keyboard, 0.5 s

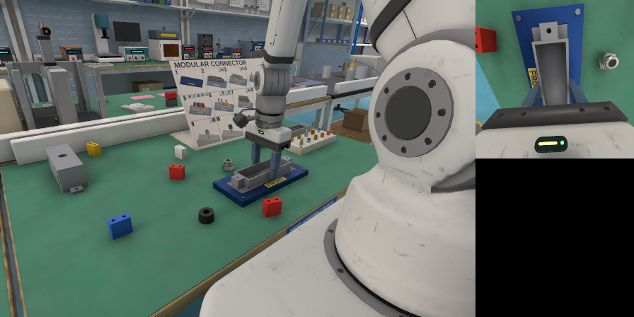R 80 312 609, 0 100 0, -66 0 75, 53. Base. Camera 346, 2 42 91, 100 -4 0

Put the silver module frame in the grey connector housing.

> d1 r1 z15
